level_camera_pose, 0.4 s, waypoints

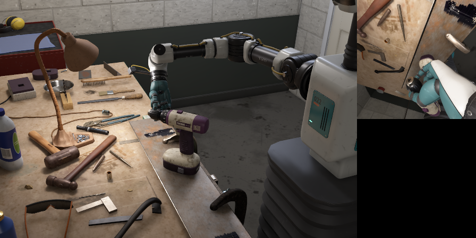R -73 684 1278, 4 11 -99, 6 99 11, 19, tips 15 23 124, 16 69 125, 7 44 64, -10 41 57, -22 41 52. Camera 1800, 1 48 88, 100 -1 0
R482671569504511401506599511019t500500500i500500500m500500500r500500500l500500500

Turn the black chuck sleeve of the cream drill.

R482670569510550414524583551004t504539484i506462482m500501500r499501499
